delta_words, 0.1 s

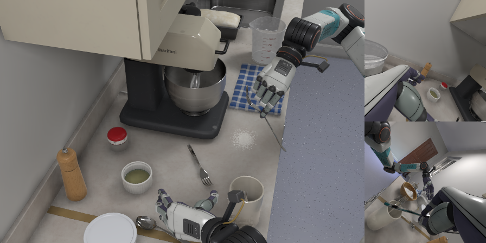R 193 719 819, -40 89 -21, -35 -36 -87, 0, tips 16 42 122, 16 57 121, 7 33 71, -8 28 64, -17 31 57. L -1 754 590, 5 43 90, 100 -3 -4, 93, tips 15 10 122, 21 -103 119, 4 -105 123, -13 -106 119, -28 -102 98. Camera 1003, -1 67 74, 100 2 0

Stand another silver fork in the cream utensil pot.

R left 8 up 16 near 19 tipaway 4 ccw 7 tipleft 6t501510496i501494499m500500498r499500499l501500501 L right 0
